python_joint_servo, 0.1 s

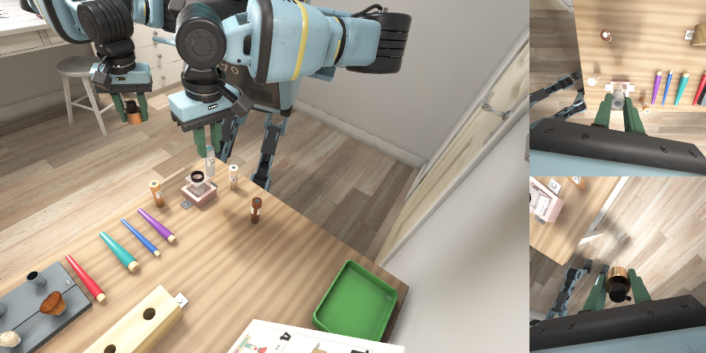R joints 138 35 -93 108 -76 92 -139, 473 -132 133, -1 0 -100, 54 -84 0, 37. L joints 146 24 -101 86 -69 91 -63, 550 110 173, -1 0 -100, 84 -54 -1, 20. Torso joints 318. Base. Camera 915 315 520, -69 -16 -71, -32 94 10
right.servo_j([2.417, 0.604, -1.631, 1.890, -1.321, 1.598, -2.426])
right.gripper.move(0.037)
left.servo_j([2.541, 0.420, -1.757, 1.494, -1.204, 1.586, -1.094])
left.gripper.move(0.020)
torso.move(0.318)
base.move(0.000, 0.000, 0.000)

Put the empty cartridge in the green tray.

right.gripper.move(0.028)
left.servo_j([2.535, 0.523, -1.760, 1.504, -1.230, 1.613, -1.181])
left.gripper.move(0.012)
